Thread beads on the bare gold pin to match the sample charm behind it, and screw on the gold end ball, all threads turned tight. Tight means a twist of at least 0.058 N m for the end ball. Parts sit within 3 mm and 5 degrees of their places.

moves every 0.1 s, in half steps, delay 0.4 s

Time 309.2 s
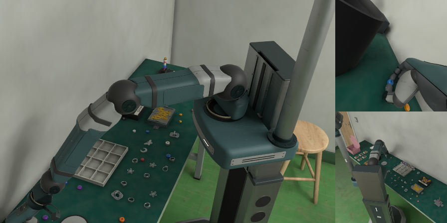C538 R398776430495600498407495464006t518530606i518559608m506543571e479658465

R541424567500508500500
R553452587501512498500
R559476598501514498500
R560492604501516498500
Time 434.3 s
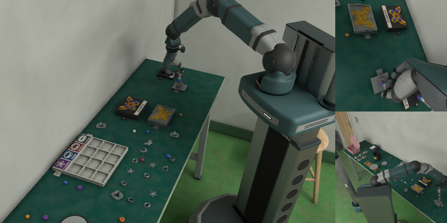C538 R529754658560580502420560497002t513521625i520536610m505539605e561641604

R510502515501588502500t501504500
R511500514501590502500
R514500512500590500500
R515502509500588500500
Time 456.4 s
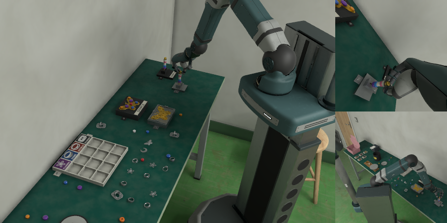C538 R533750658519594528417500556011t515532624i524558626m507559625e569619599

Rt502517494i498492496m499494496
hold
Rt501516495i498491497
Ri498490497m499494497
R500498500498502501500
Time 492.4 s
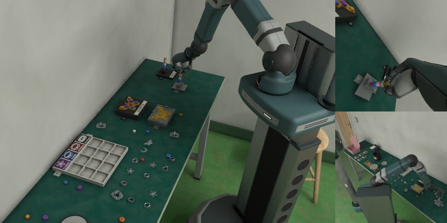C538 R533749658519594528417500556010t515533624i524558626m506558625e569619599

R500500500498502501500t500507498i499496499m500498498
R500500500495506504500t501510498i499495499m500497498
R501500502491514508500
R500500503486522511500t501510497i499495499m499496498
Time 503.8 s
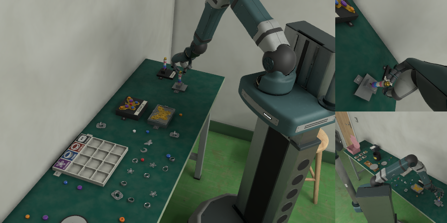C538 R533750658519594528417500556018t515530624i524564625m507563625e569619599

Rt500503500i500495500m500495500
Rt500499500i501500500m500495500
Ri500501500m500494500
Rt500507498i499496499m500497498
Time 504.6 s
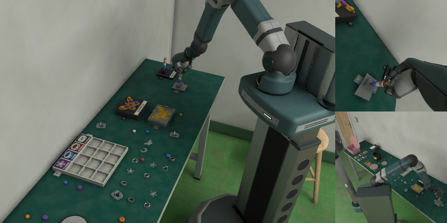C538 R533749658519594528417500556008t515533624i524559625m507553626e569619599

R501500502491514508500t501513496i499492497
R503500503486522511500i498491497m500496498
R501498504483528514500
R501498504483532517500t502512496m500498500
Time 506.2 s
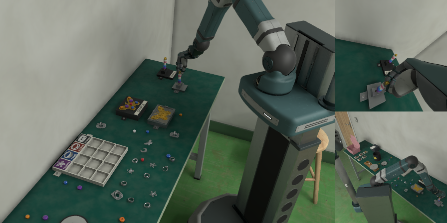C538 R534750659489599494466502594002t514537623i524557626m506552624e572619601

Rt506517494m499495498
Rt505514495i498490496m500496498
Rt501504499i499496499m501500500
Rt500498500i500501500m501503501
Rt500496501i499502500m500505501
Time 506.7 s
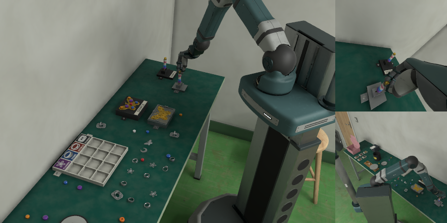C538 R534750659488599493468503595002t514537623i524557626m506551624e573619601

Rt500494500i500504499m500507500
Rt501488500i500511499m500513500
Rt501490500i500508499m500514501
Rt501495501i499504500m500510502
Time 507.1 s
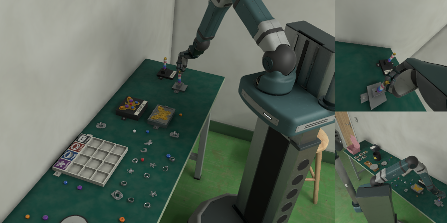C538 R534750659488599493468503595004t514536623i525560626m507551624e573619601

hold
hold
hold
hold
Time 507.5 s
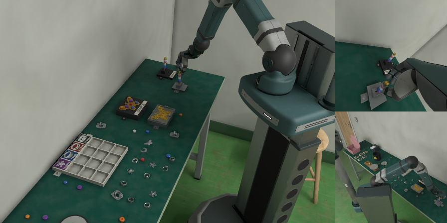C538 R534750659488599493468503595026t514526624i524568625m507565624e573619601

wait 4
R497498497506490495500t500501500i500499500m500499500
R495498494511476488500
R494500492517458476500i500499500
R493500495522444467500
R493500495528436465500
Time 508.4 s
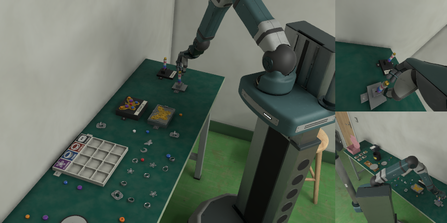C538 R534750659489599494466502594026t515526625i524568625m507567626e572619601

R495500494531438465500
R497500493527450473500
R496500495521464481500
R497502497512482490500
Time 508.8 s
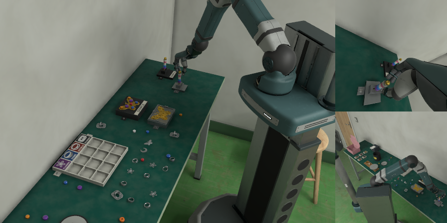C538 R533750658509599509435499576025t515527625i524567625m507567626e571619600

hold
R500500500500500500500
hold
Rt500506500i500495500m500494500
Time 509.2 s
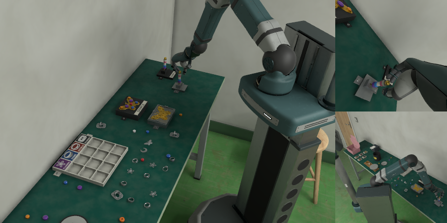C538 R533750658519594528417500556025t515527625i524567625m507567626e569619599

hold
Ri500494500m500494500
R499498498t500505500i500494500m500494500
Rt500505500i500494500m500494500
Rt500505500i500494500m500494500
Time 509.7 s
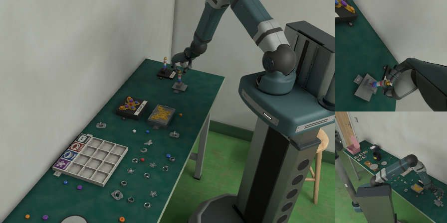C538 R533750658519594528417500556017t515531625i524563626m507562626e569619599

Rt500501499i500498499m500498499
Rt501509497i499496498m499496497
Rt502517494i498493497m499493496
Rt503523491i498490496m499491495
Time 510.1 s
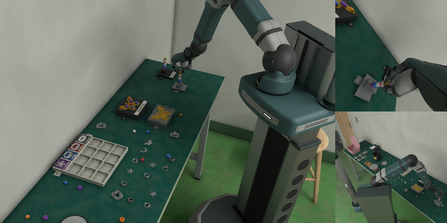C538 R533749658519594528417500556008t515534625i524558626m507556626e569619599

Rt502521492
Ri498488495
hold
R501502502495506504500t502518493i496487495m500497499
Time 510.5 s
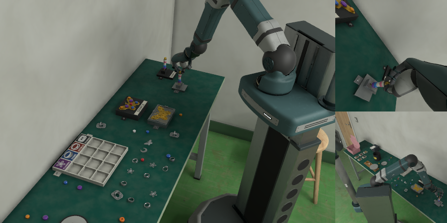C538 R533749658519594528417500556004t515537624i524557626m506554625e569619599

R503502503491514508500
R503500503486522511500
R503500503483528514500i497486495m500499501
R504500505481532515500
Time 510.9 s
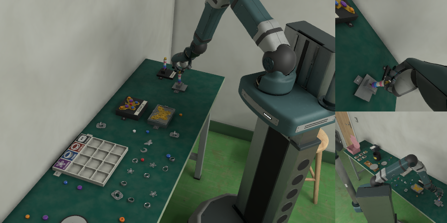C538 R533749658518595527418500557001t515538624i525558626m506551622e569619599

R504500505481534518500
R504502505484536518500
R504502502485534520500
R504504502486534521500
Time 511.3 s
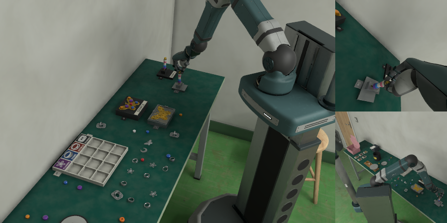C538 R533749658513598513429500571001t514538624i524558626m505551623e570619599

R504504502488534520500
R505504503488532517500
R504504505490528516500t506516494i497484494
R503506503492520512500
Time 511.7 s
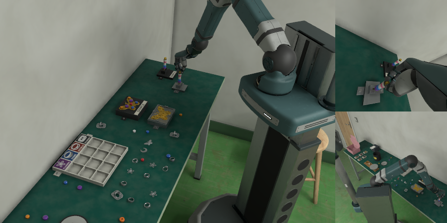C538 R533749658501600500449500586000t512540623i524558626m505551623e572618600

R501506502495512507500
R501504502497506503500t508516494i495484493
hold
hold
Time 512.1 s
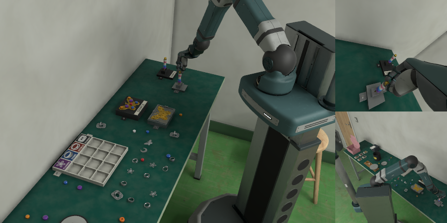C538 R534749659489599494466502594000t512540623i525558626m505551623e573619601

Ri497485494m501500500
R500500500
hold
hold
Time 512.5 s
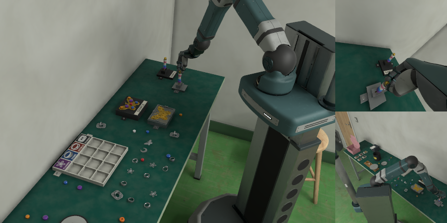C538 R534749659488599493469503595000t512540623i524559626m505551624e573619601

Rt509515494i496484493
R500500500
hold
hold
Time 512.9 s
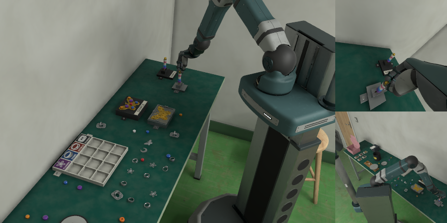C538 R534749659488599493469503595000t513541623i525559626m506551624e573619601

Ri496482493
Rt508514495
Rt504507498i499492497
Rt499500500i501501500
Rt499498500i501505500m500503500
Rt499496500i500506500m500505500
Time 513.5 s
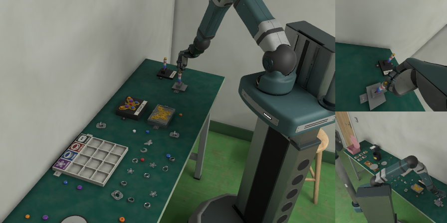C538 R534748659488599493469502595000t513541623i523558626m506551624e573618601

Rt501488500i500511500m500511500
Rt502485501i500510500m500513501
Rt502490501i500504500
Rt501496501m500506501
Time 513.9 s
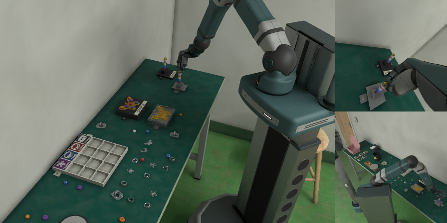C538 R534749659488599493469503595002t513539623i524560626m506552624e573618601

Ri500498500
hold
Ri500499500
hold
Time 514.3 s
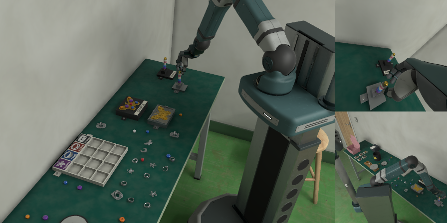C538 R534749659488599493469503595026t515526624i524569626m506565625e573619601

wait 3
R497502497505490496500t500501500i500499500
R495504494511476488500t501505499i500497499m500499500
R494504492517458476500t501500500i500499500m500501500
R492502493522444467500t500500501m500500501
R492500493527436463500t500499500
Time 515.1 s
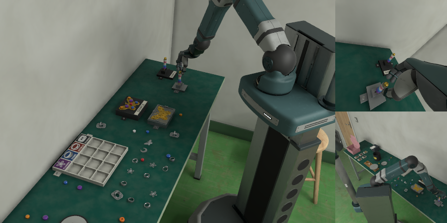C538 R534749659488599493468503595026t515526624i524567625m507567625e573619601

R495500494531436465500m500499500
R495500494527450473500
R496500495521466481500
R497500497512482490500
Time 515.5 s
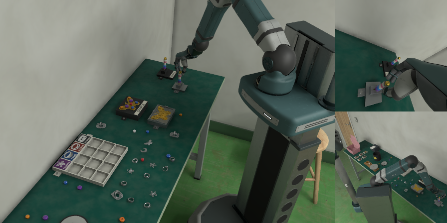C538 R533750658506600506440499580024t515527625i524566625m507567625e571619600

hold
hold
hold
Rt500503500i500495500m500495500
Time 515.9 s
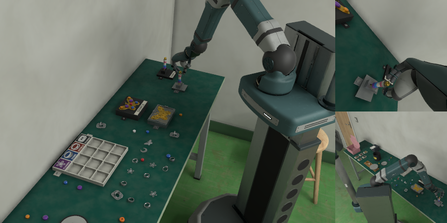C538 R533749658519595527417500556023t515528624i524566625m506566625e569619599

R500502500
Rt500503500i500494500m500495500
Rt500503501i500494500m500495500
R500500500500500500500i500494500m500495500
Rt500504500i500494500m500495500
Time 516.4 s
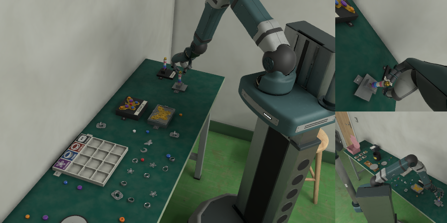C538 R533749658519594528417500556020t515529624i524564626m507564625e569619599

Rt499506500i500494500m500495500
Rt500501499i500499499m500495500
Rt500503499i499497499m500499500
Rt501511497i499494498m499497498
